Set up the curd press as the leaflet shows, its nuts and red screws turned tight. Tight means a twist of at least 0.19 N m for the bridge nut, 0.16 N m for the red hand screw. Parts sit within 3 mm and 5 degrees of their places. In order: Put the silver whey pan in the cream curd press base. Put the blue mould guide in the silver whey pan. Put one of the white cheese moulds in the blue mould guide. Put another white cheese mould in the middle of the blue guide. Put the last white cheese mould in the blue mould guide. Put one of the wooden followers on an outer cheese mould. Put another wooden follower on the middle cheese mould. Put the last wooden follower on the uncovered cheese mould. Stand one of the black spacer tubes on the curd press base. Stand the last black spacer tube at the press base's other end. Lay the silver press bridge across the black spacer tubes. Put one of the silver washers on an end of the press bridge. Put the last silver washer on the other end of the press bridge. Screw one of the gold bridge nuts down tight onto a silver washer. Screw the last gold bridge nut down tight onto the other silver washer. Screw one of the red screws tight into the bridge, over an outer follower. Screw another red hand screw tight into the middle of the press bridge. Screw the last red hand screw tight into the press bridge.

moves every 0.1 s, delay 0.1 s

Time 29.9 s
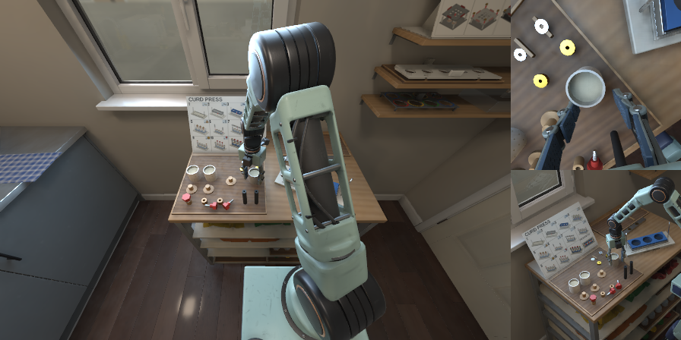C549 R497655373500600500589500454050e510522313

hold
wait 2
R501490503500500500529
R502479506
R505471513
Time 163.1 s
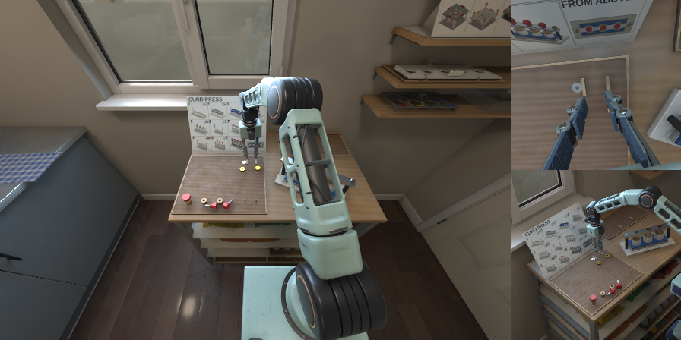C549 R494651408498600497599502510034e519544335

R500502502501526511500
R500501501494526511500
R500502502489525511500
R500503501487525511500
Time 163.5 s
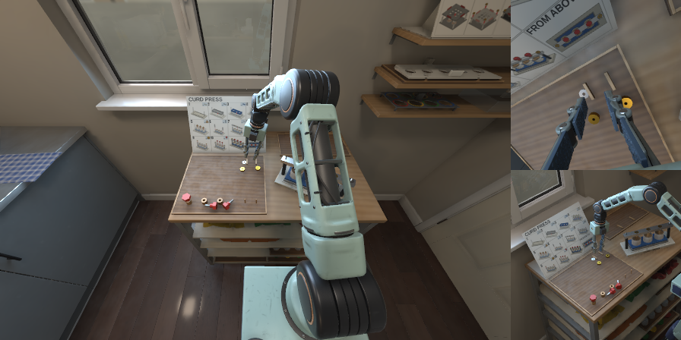C549 R494652408481598500594518470034e525541333

R500503501487525511500
R500502501487525512500
R499502501487525512500
R499502501487525511500
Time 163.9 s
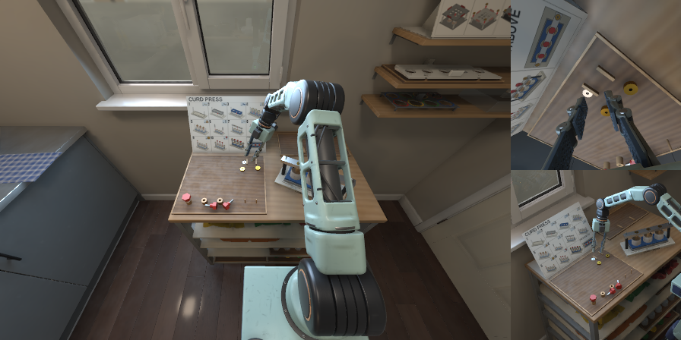C549 R494653409463592491572523434034e532547338

R499503500487525511500
R500502501488525511500
R500502501488525511500
R499501501488525512500
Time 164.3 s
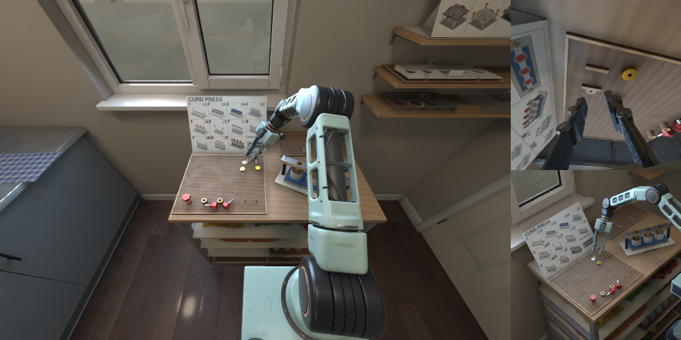C549 R493654409445583492538516409034e539551340

R499501501488524511500
R499502501488522510500
R496505501492515507500
R493509500496507503500
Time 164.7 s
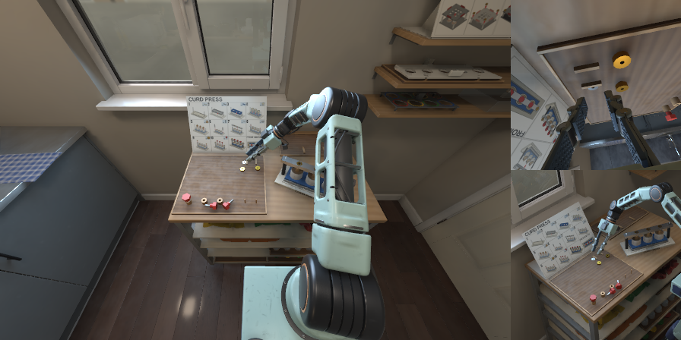C549 R493655410431572499504502400034e546552339

R495507500499502501500
hold
hold
hold
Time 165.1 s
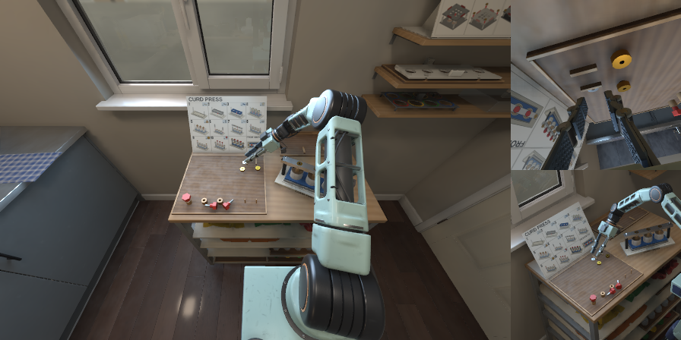C549 R491657410430571500500500400034e547554340

R495505500500500500497
R490510501
R488512501
R490510501
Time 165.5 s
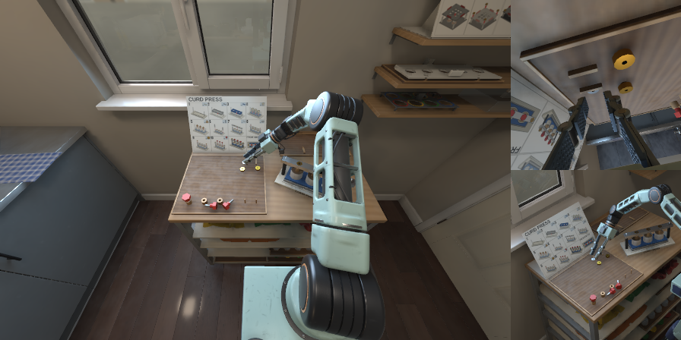C549 R489660410430571500500500400031e546556341

R494505500
hold
R500500500
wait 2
R500501500
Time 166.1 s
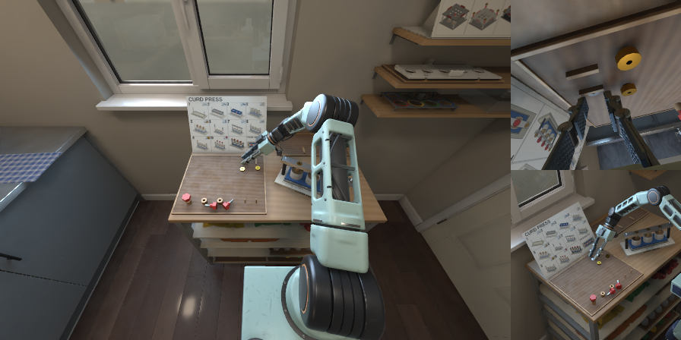C549 R486661410430571500500500400031e545557342

R500502500
hold
R500501500
R500501500
R500502500
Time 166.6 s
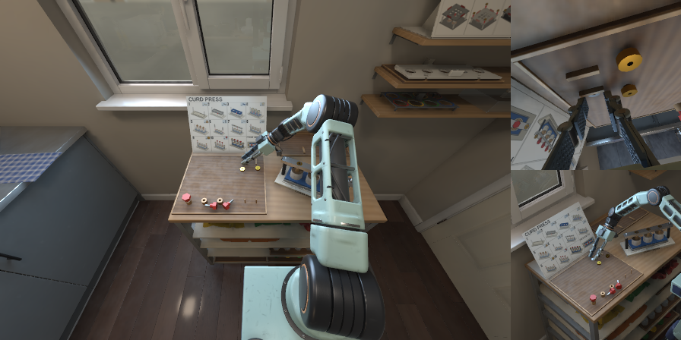C549 R486662410430571500500500400031e545558342

R500502500
R500501500500500500494
hold
hold
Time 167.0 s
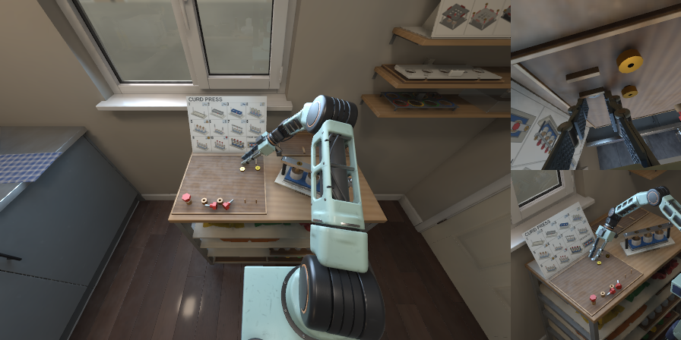C549 R486663410430571500500500400031e545558342

R500501500
hold
R500502500
R500502500500500500495
R500503500
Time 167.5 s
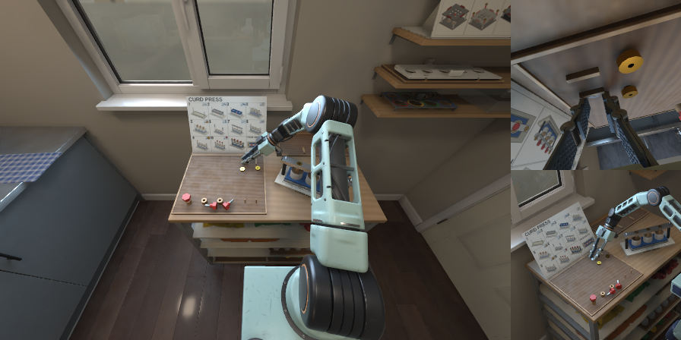C549 R486663410429571500500500400025e545558342

hold
hold
R500502500
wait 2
R502489499
R506477498500499499500
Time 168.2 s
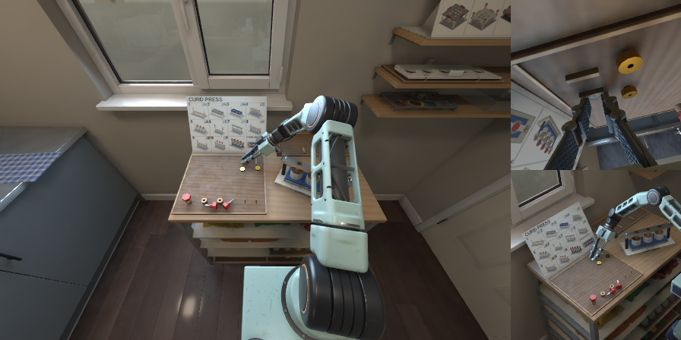C549 R487662410429571500500500400021e545558342

R514465494501498499500
R521459490500497500500
R525456488500497501500
R527458487499497500500
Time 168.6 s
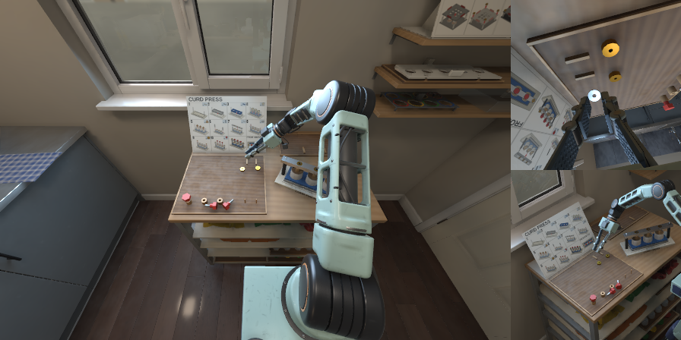C549 R493647407430571499503501400021e547548337

R530459486499496500500
R532462484499496500500
R535465483499496501500
R537469481499496501500
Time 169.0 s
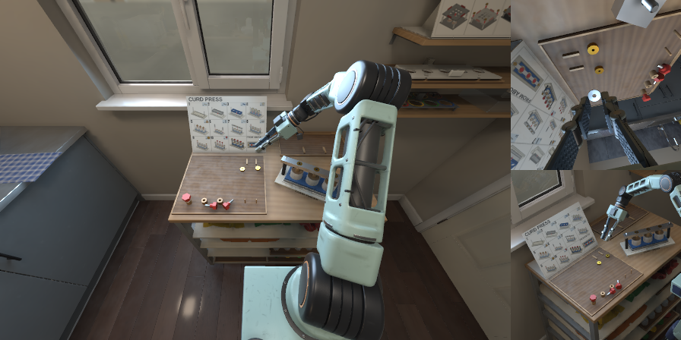C549 R507630400430571496507501400021e552537329

R540476481500496500500
R543482480500496500500
R543492479499496501500
R539501481499497501500
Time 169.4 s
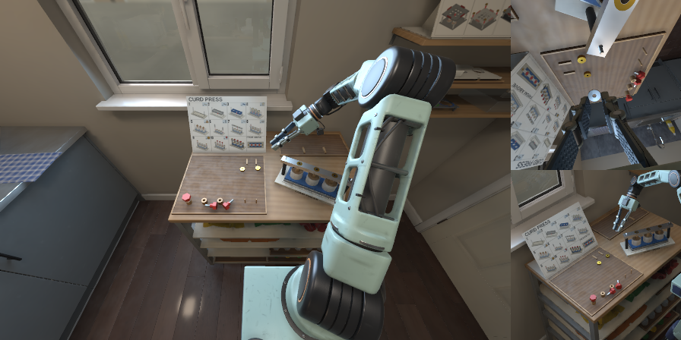C549 R527620391430571492513501401021e560530320

R526508488
R511512494499498500500
R503510498
hold
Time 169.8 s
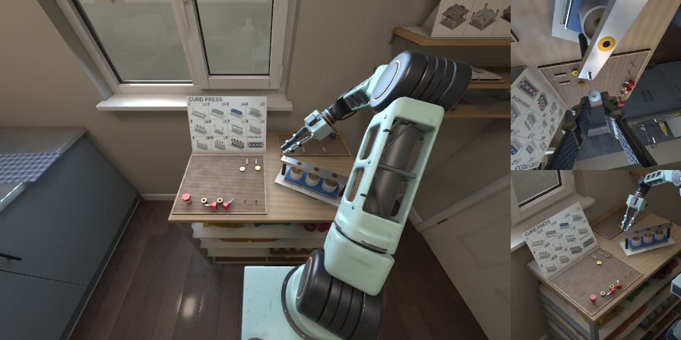C549 R534624387430571490515501401021e563531320

hold
hold
hold
R501502501
R503504501
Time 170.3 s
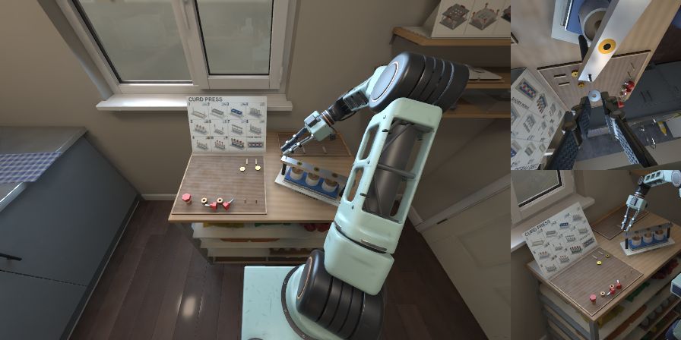C549 R534624387430571489515500401021e563532320

R503505500
R503504500
R503504500
R503505501
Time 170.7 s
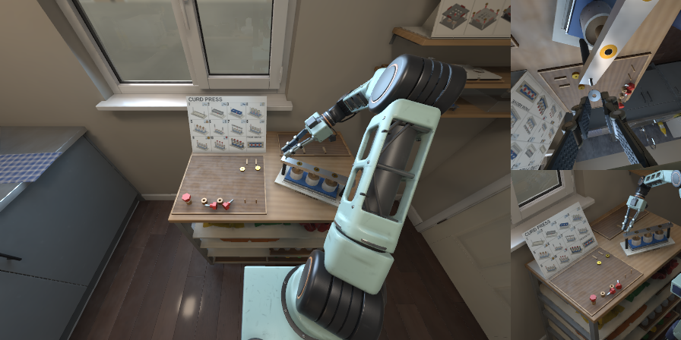C549 R535626387430571489515500401021e564533321

R503505501
R503504501
R502504500
R501505500
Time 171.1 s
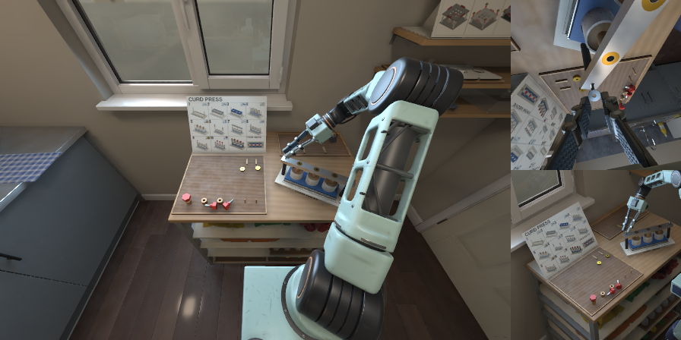C549 R536628388430571489515500401021e565534322

R500505500
R500505500
R500505500
R500505500
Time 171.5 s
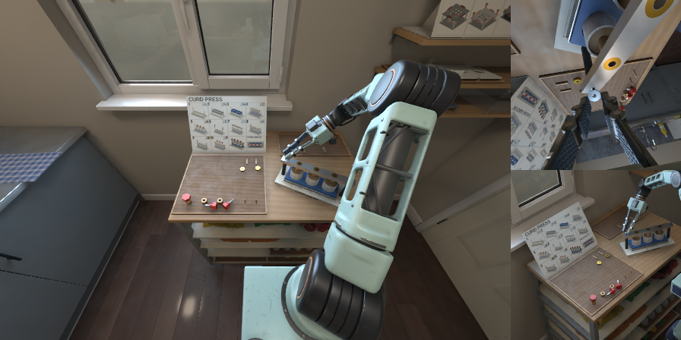C549 R537630388430571489515500401021e565535323

R500506500
R500507500
R500506500
R500505500
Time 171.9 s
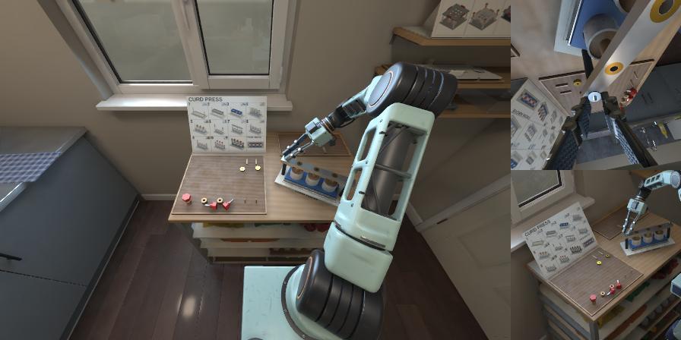C549 R537632388430571489515500401021e565536323

hold
R500500500
hold
hold
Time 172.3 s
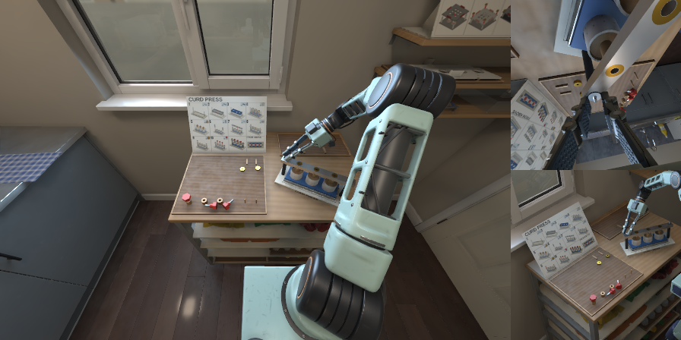C549 R537633388430571489515500401021e566537324

hold
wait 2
R500500500500500500511
hold
hold
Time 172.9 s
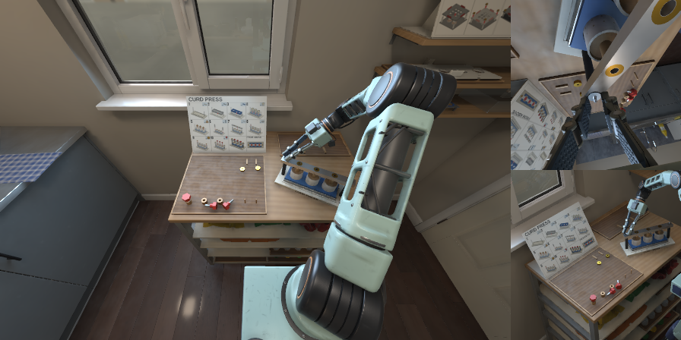C549 R537632388430571489515500401029e565536323

hold
hold
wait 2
R503489501503498498500
R503479502506495495512
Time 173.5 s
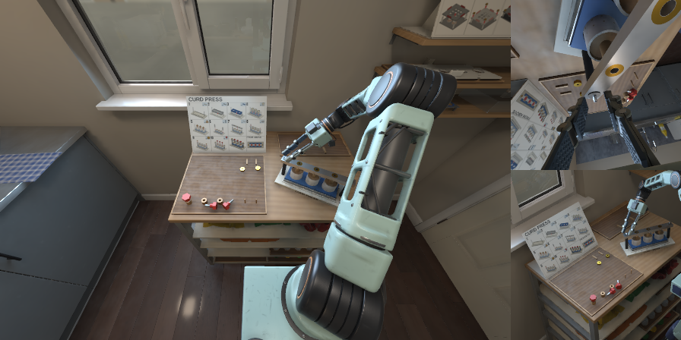C549 R537632388430571489516501401032e566536323

R488478503510489490500
R470486504513484487500
R461498505514480485500
R461509505513478483500
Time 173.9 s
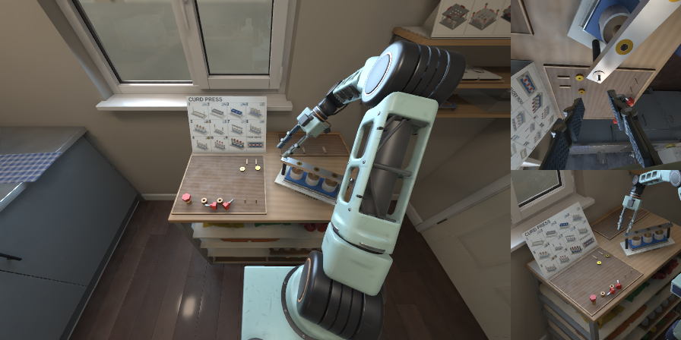C549 R529625389444582491535513407044e558528319

R459518506512479484500
R454522507512479484500
R455523506513478484500
R458523505512479484500
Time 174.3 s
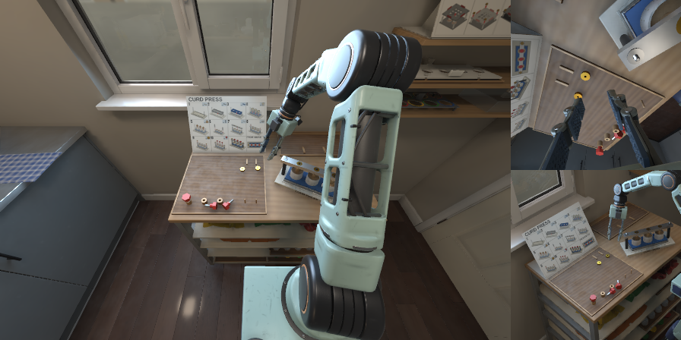C549 R511633392469595492566516426044e542525320

R457526505509481486500
R457529507506484488500
R459530507505485488500
R464529505504485488500
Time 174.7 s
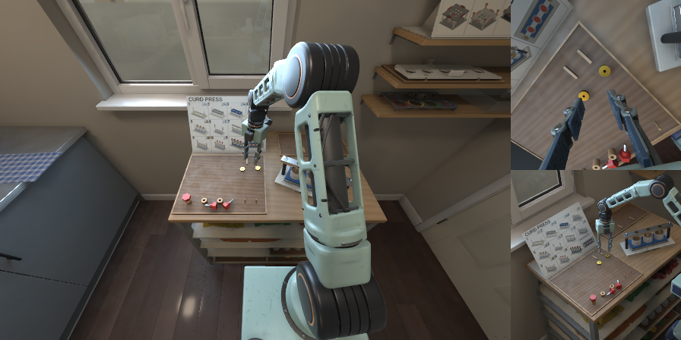C549 R492644394490600498586507449044e525528323

R477524502503490492500
R491519501501496497500
R499510501501499500500
R500503500
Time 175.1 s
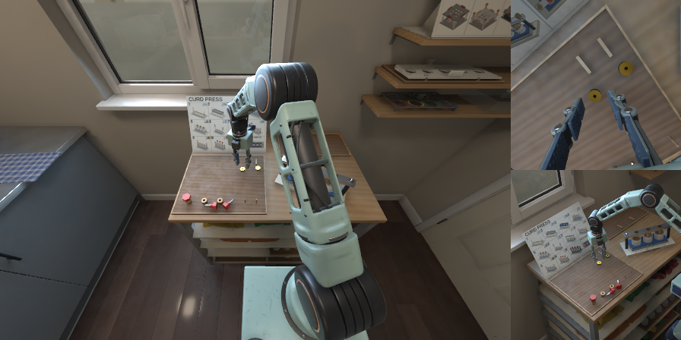C549 R483654396500600500592500461044e512536327

hold
R500499500500500500500
hold
hold
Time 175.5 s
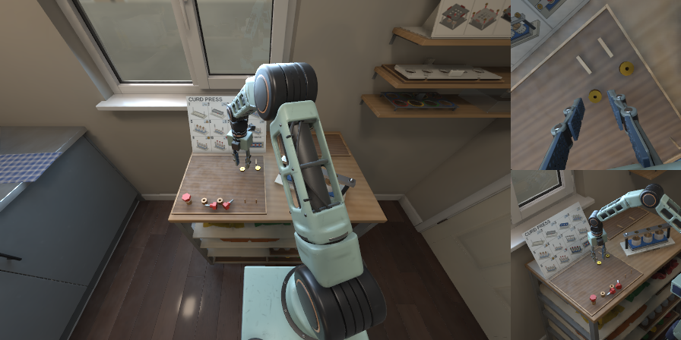C549 R483654396500600501592500461044e512536327

R500509500
R499518500
R499520501
R499516501
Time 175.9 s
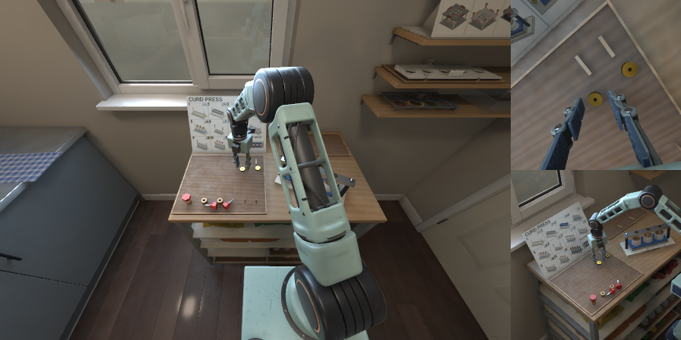C549 R483659396500600501592500461044e512538329

R500509500
hold
hold
R500500500500500500473
R500500500
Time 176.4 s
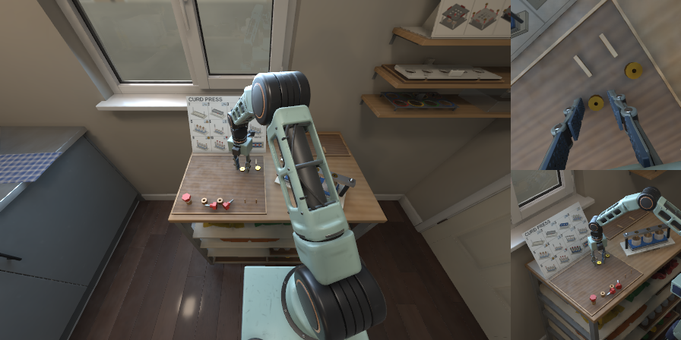C549 R483662396500600501592500461044e511540330

hold
hold
hold
hold
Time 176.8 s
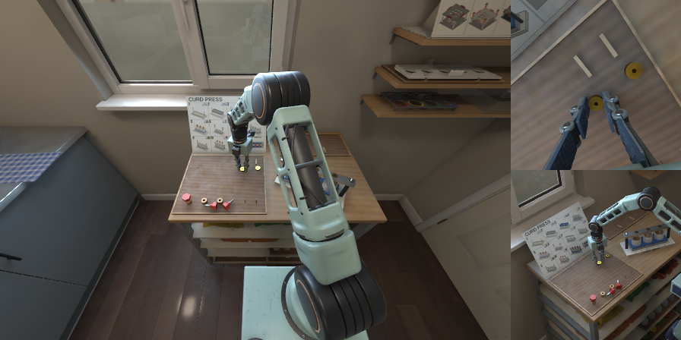C549 R483662396500600501592500461025e511540330

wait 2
R505489498500497500500
R511478496500493500500
R521468492500486500500
R531464488499479500500
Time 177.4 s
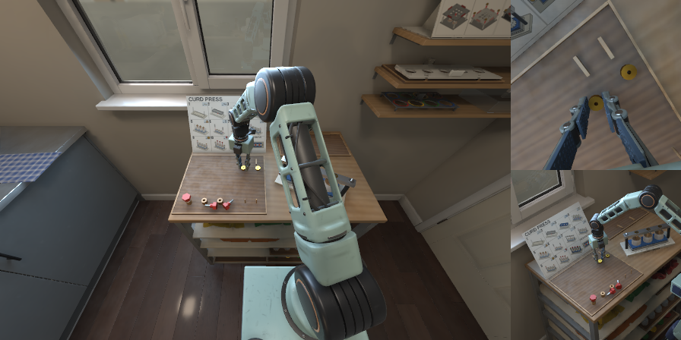C549 R485658395500600501594500465025e513537328

R537463487499477500500
R539464487499476500500
R539466486499477500500
R540469485499478499500
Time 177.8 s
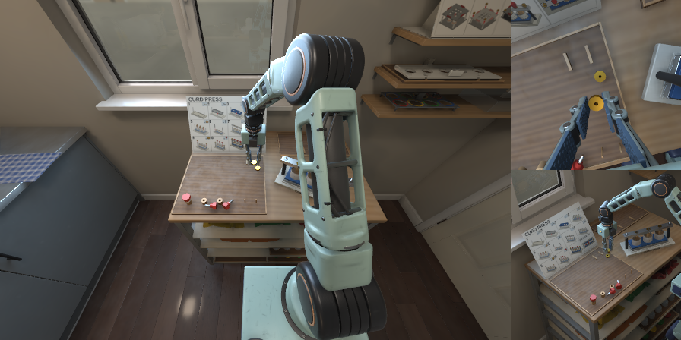C549 R500642390500600502600500498025e525524320

R543471485499477499500
R544474484499475499500
R545476484499474500500
R546478483499473500500
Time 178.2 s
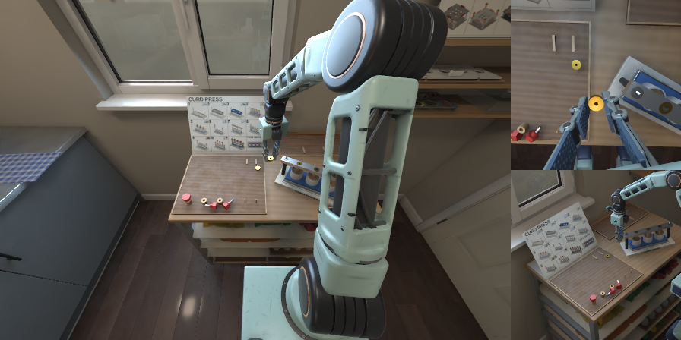C549 R518629383500600502594499533025e536515308

R548481483499473500500
R547485483499474499500
R548487483499474499500
R549488482500473500500
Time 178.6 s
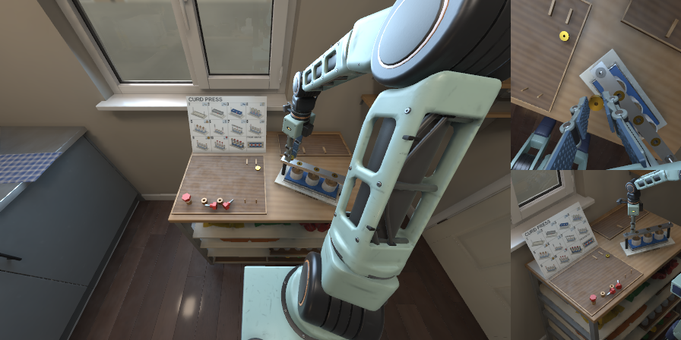C549 R539621376500600501574499567025e545510298

R550490481500470500500
R549493482500470499500
R550497482499473499500
R551499482499478499500e517500490
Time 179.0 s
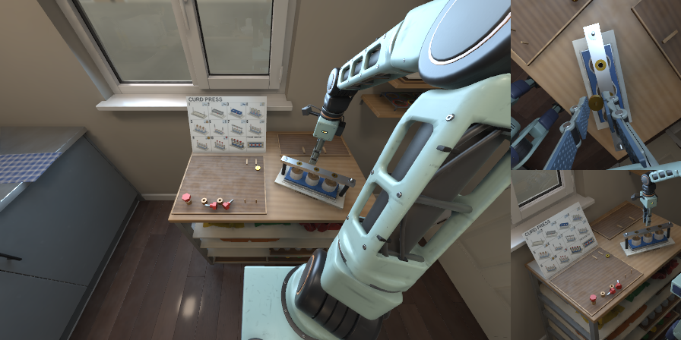C549 R560617368499600502540499592025e550507289

R550502483500480500500
R550505482500479500500
R547507483500479499500
R541509485500481499500
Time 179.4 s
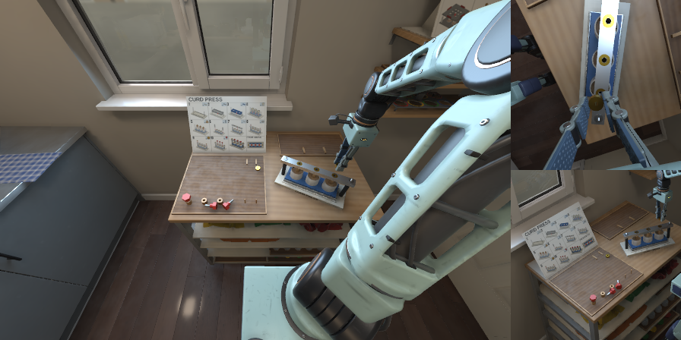C549 R582618360499600501508499600025e558507285

R526512490500487499500
R512513496500494499500
R503509499
hold
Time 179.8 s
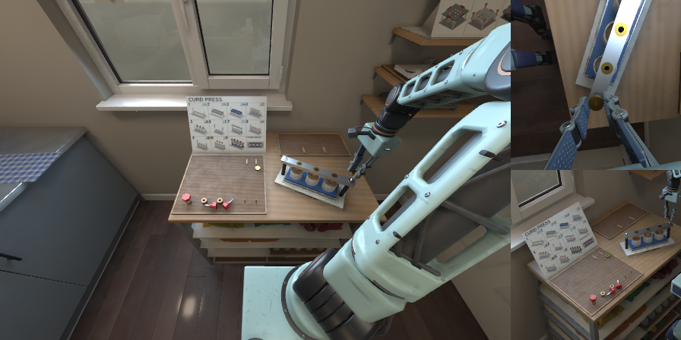C549 R595623355500600501488499599025e564509285

hold
hold
R500500500
R501502500
R502504500
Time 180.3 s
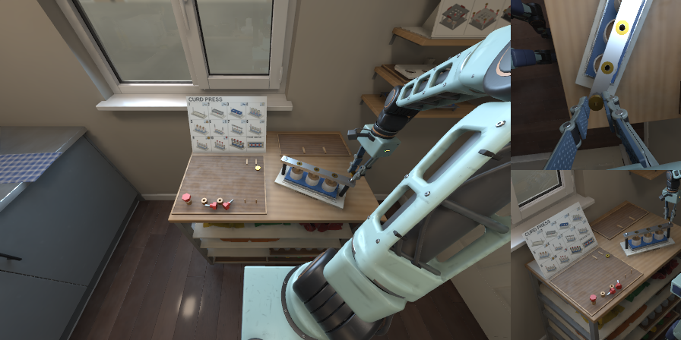C549 R595623355500600501488499599025e564509285

R502505500
R502505500
R502505500500499500500
R502505500
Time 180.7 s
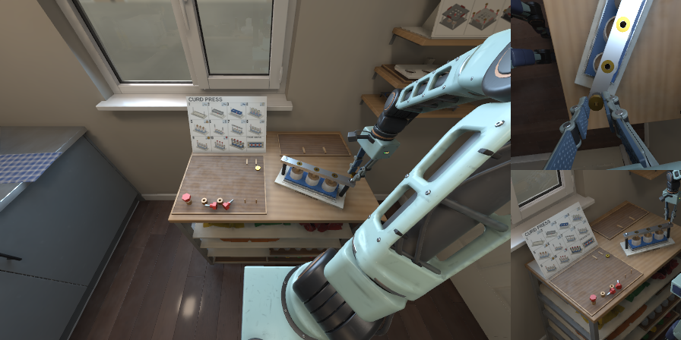C549 R596626355500600501488499599025e565510286

R502505500
R501505500
R501505500
R500505500
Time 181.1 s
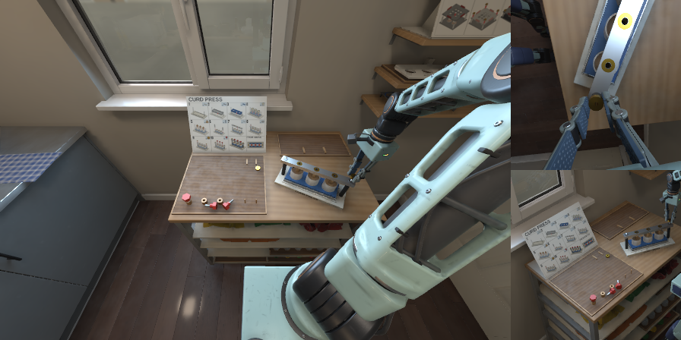C549 R596628355500600501487499599025e566511287

R500505500
R500506500
R500506500
R500505500
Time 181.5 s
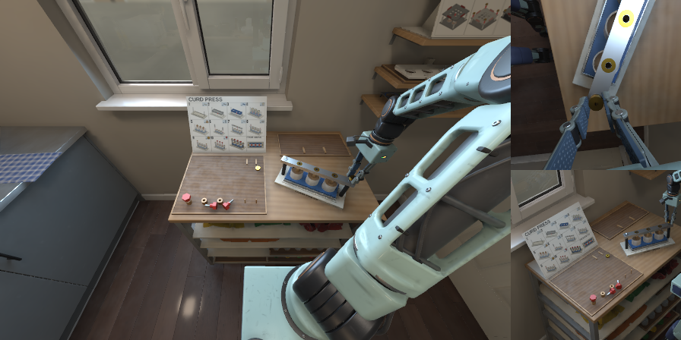C549 R597630355500600501487499599025e567512288

R500500500
hold
hold
hold
hold
